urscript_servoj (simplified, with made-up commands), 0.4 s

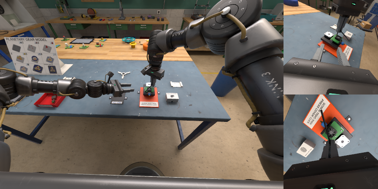R joints 117 -5 -136 71 -51 40 -156, 613 -61 98, 0 0 -100, 57 82 0, 3. L joints 93 45 -121 113 9 -6 -98, 574 86 101, 44 -83 -34, -89 -46 0, 42. Torso joints 727. Base. Head 1 48. Camera 129 2 522, 68 2 -74, 3 -100 0
right: servoj([2.0343, -0.0851, -2.3679, 1.2427, -0.8869, 0.6903, -2.7180])
right: rq_move(247)
left: servoj([1.6200, 0.7785, -2.1179, 1.9666, 0.1540, -0.1007, -1.7030])
left: rq_move(158)
set_torso([0.727])
set_base([0.000, 0.000, 0.0000])
set_head([0.0260, 0.8294])

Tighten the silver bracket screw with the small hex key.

right: servoj([2.0296, -0.0816, -2.3664, 1.2474, -0.8864, 0.6821, -2.7121])
right: rq_move(255)
set_base([0.000, 0.000, 0.0001])
